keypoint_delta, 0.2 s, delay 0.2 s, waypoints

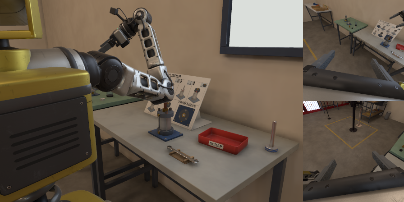R -204 34 916, -83 55 11, -1 -22 98, 110. L -629 11 555, 17 47 87, 96 12 -25, 110. Base. Camera 473, 0 26 96, 100 2 0

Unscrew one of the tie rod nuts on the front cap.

R501500500 L500499499501500500501500500 B506500488
